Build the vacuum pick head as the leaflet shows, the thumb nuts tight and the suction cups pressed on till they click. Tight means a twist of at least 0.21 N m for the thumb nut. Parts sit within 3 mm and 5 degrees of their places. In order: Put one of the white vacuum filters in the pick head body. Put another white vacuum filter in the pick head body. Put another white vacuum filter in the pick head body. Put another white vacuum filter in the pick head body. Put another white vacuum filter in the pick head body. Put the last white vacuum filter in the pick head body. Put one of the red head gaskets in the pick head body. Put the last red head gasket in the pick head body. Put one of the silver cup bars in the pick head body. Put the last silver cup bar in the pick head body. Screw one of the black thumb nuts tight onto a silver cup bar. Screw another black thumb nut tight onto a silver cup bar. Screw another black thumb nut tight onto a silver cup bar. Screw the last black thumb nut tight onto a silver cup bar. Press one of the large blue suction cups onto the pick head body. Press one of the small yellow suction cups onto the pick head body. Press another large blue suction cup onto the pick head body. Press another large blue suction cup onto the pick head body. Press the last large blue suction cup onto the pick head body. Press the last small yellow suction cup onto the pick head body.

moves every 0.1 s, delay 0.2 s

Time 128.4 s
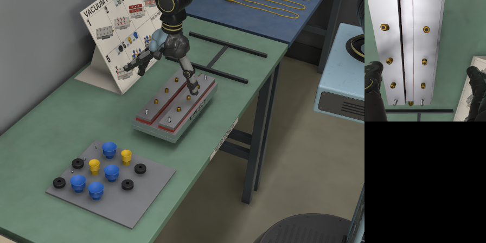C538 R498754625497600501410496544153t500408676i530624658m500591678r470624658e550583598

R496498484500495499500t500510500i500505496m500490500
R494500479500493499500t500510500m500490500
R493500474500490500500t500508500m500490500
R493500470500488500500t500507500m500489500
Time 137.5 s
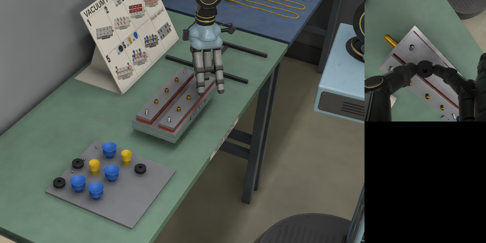C538 R525752638500600500529500404026t500474675i530605672m500523678r470595677e571577635

R504505508500499500500
R502503503
R501500501
hold
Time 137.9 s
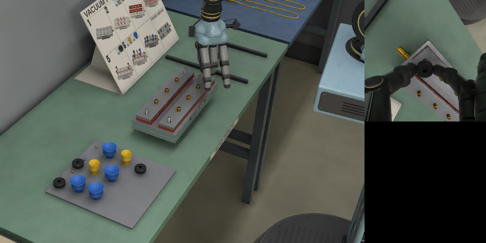C538 R528754646500600500532499405026t500474675i530605672m500523678r470595677e574578641

hold
hold
hold
R500502500
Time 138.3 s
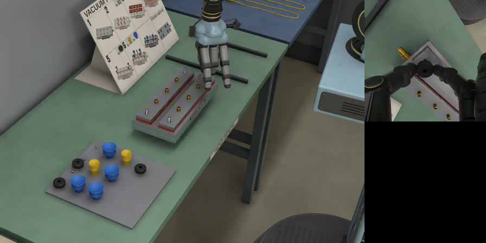C538 R528754646500600500532500405026t500474675i530605672m500523678r470595677e574578641

R500505500
R500506500
R500505499
R500505499
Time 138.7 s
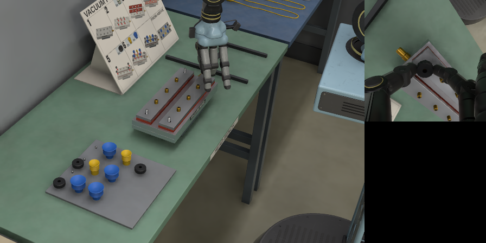C538 R528755646500600500532500405026t500474675i530605672m500523678r470595677e573579642

R500506500
R500506501
R500505500
R500504500
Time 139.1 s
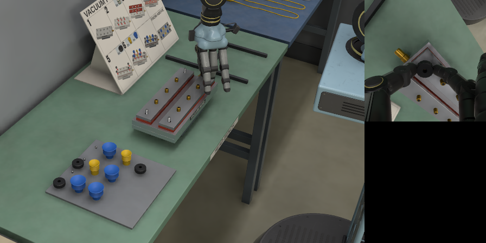C538 R528758645500600500532500405026t500474675i530605672m500523678r470595677e571581642

R500500500
hold
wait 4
R501500496t500509497m500485495
R504501493t500504499i500501499m500494498
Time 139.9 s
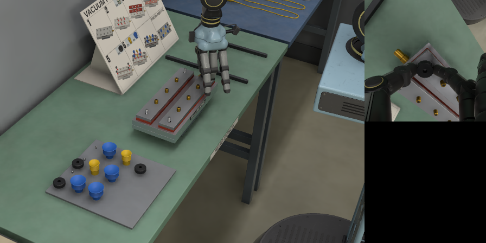C538 R529758645500600500532500405026t500474675i530605672m500523678r470595677e570581642

R513501492t500501500i500501500m500501500
R522501492t500502500i500501500
R523501486500500500500t500504499m500505501
R516501480t500504499
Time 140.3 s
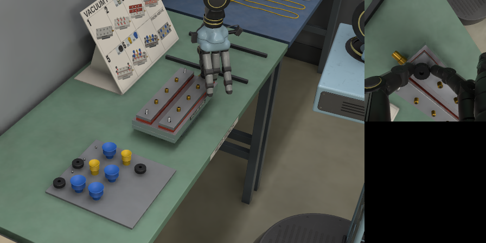C538 R532758644500600500532500405030t500468677i530604673m500521677r470595677e570580640

R503501477t500503498i500501499m500504500r500502499
R493500477t500501498m500505500
R483500482
R474500488
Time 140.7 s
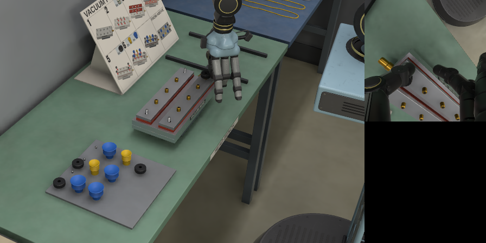C538 R537759636500600500531500405033t500469676i530603673m500525677r470595676e569578634

R473501500t500494501
R477501511t500493502i500505497
R486501518t500491502
R497501522t500491502
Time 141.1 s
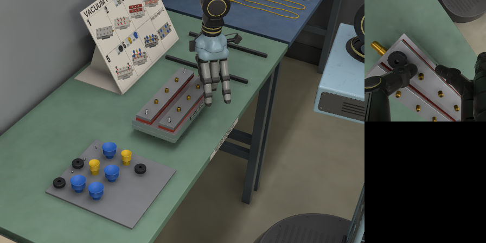C538 R527759633500600501532501405032t500474673i530601674m500529677r470596676e565580631

R508500522t500491502
R518500519t500493502
R525500511
R526500501t500500501
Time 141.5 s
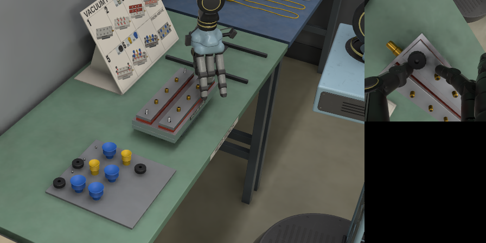C538 R527759641500600500532500405042t500464676i530605672m500529677r470596676e567581638

R520500491t500502500
R514500483t500504499
R504500479t500506499
R493500478t500507498
